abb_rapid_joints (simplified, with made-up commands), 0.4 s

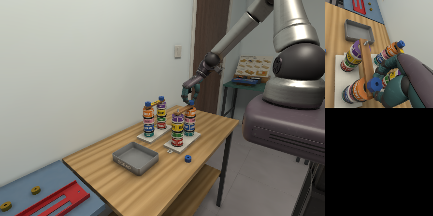R joints 64 45 38 107 19 36 -106, 463 -131 1013, 0 1 -100, 57 82 1, 19, tips 7 28 124, 24 62 125, 11 63 125, -10 43 56, -22 42 51. Torso joints 816. Base. Camera 61 599 1283, 59 -73 -35, -78 -63 0
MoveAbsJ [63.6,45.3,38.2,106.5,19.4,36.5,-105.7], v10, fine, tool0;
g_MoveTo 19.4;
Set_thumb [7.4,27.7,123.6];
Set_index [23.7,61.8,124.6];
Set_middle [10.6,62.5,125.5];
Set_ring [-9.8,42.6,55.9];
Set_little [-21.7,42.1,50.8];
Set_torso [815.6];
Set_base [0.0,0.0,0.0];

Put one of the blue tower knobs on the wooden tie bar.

MoveAbsJ [68.5,40.2,47.5,125.3,45.1,-9.5,-83.5], v200, fine, tool0;
g_MoveTo 4.5;
Set_thumb [24.5,71.6,101.6];
Set_index [20.3,41.3,115.1];
Set_middle [5.3,40.5,114.5];
Set_ring [-9.9,42.7,55.7];
Set_little [-21.4,42.3,50.6];
Set_base [-0.1,-0.1,0.0];
